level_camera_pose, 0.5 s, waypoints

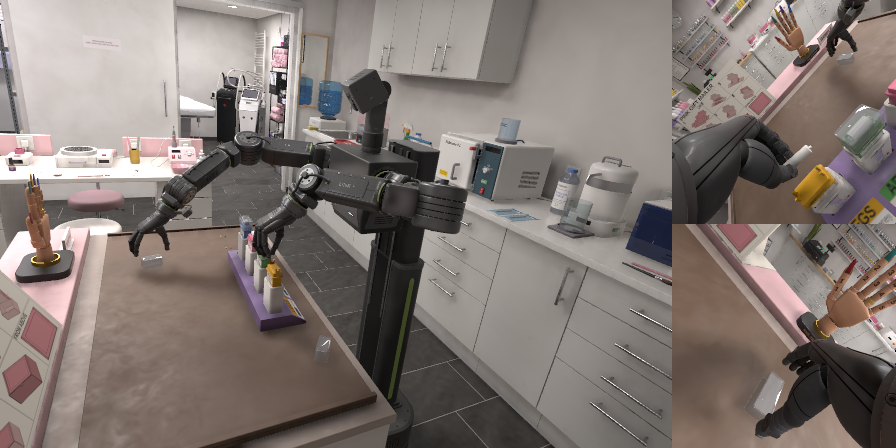R -501 547 1078, 0 100 0, -80 0 -61, 75, tips 12 -5 104, 18 83 105, 3 83 105, -10 84 103, -23 80 90. L -122 411 863, 0 100 0, 96 0 29, 7, tips 12 -30 105, 17 -49 106, 4 -49 105, -11 -41 102, -24 -42 92. Base. Camera 1452, 4 35 93, 99 -10 0
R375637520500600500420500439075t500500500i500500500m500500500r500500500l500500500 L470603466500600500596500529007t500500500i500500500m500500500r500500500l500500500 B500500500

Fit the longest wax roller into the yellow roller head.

Rl499503498 L475606464501600500592499539000t501485494i500511496m500506498r500499500
